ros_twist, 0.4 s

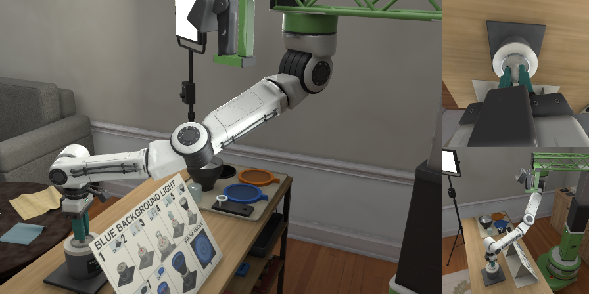R 710 501 940, 0 0 -100, 60 -80 0, 18. Base. Camera -286 984 1608, 64 -68 -36, -72 -69 1

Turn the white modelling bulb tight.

twist: {linear: {x: 0.001, y: 0.004, z: -0.001}, angular: {x: 0.00, y: 0.00, z: -2.16}}
gripper: {position: 0.015}
cmd_vel: {linear: {x: 0.000, y: 0.000}, angular: {z: 0.000}}
